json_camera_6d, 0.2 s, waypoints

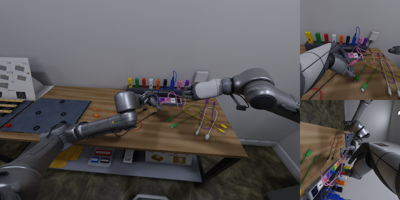R 178 -23 519, -29 1 96, -95 14 -29, 11, tips 15 32 134, 17 69 135, 6 48 81, -11 43 71. L 57 29 595, 70 51 49, 3 68 -74, 0, tips 18 -41 122, 19 -63 123, 7 -49 68, -11 -46 60. Base. Head 4 42. Camera 556, 0 -74 -67
{"right": {"position": [0.178, -0.023, 0.519], "rotation": [0.140, 0.990, 0.027, -0.947, 0.142, -0.287], "gripper": 0.011, "thumb": [0.015, 0.032, 0.134], "index": [0.017, 0.069, 0.135], "middle": [0.006, 0.048, 0.081], "ring": [-0.011, 0.043, 0.071]}, "left": {"position": [0.057, 0.029, 0.595], "rotation": [0.710, -0.533, -0.461, 0.029, 0.675, -0.737], "gripper": 0.000, "thumb": [0.018, -0.041, 0.122], "index": [0.019, -0.063, 0.123], "middle": [0.007, -0.049, 0.068], "ring": [-0.011, -0.046, 0.060]}, "base": [0.000, 0.000, 0.000], "head": [0.074, 0.737]}

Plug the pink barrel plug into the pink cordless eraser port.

{"right": {"position": [0.147, -0.033, 0.516], "rotation": [0.117, 0.993, 0.036, -0.928, 0.122, -0.351], "gripper": 0.011, "thumb": [0.015, 0.032, 0.134], "index": [0.017, 0.069, 0.135], "middle": [0.006, 0.047, 0.081], "ring": [-0.011, 0.043, 0.071]}, "left": {"position": [0.054, 0.011, 0.595], "rotation": [0.574, -0.638, -0.514, 0.090, 0.673, -0.734], "gripper": 0.000, "thumb": [0.018, -0.051, 0.118], "index": [0.021, -0.055, 0.119], "middle": [0.007, -0.048, 0.068], "ring": [-0.011, -0.046, 0.060]}, "base": [0.000, 0.000, 0.000], "head": [0.073, 0.737]}
